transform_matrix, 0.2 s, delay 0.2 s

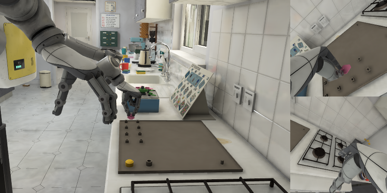R 547 -525 302, 0 0 -100, 98 -18 0, 104, tips 9 -10 133, 25 112 135, 6 113 135, -11 113 131. L 580 47 113, -3 3 -100, -99 -16 2, 0, tips 17 -41 134, 17 -60 136, 7 -49 68, -11 -46 60. Base. Camera 712 -1043 479, -6 97 -25, 100 7 3
right matrix: 0.176 0.984 0.002 0.547 0.984 -0.176 0.002 -0.525 0.002 0.002 -1.000 0.302; gripper: 0.104; thumb: 0.009 -0.010 0.133; index: 0.025 0.112 0.135; middle: 0.006 0.113 0.135; ring: -0.011 0.113 0.131
left matrix: 0.161 -0.987 -0.028 0.580 -0.987 -0.161 0.027 0.047 -0.032 0.023 -0.999 0.113; gripper: 0.000; thumb: 0.017 -0.041 0.134; index: 0.017 -0.060 0.136; middle: 0.007 -0.049 0.068; ring: -0.011 -0.046 0.060
base: 0.000 0.000 0.000

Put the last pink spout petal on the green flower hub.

right matrix: 0.177 0.984 0.003 0.547 0.984 -0.177 0.000 -0.526 0.001 0.003 -1.000 0.302; middle: 0.007 0.113 0.135
left matrix: 0.158 -0.985 -0.066 0.586 -0.985 -0.162 0.066 0.169 -0.076 0.055 -0.996 0.137; thumb: 0.018 -0.056 0.129; index: 0.020 -0.045 0.130; middle: 0.007 -0.049 0.067
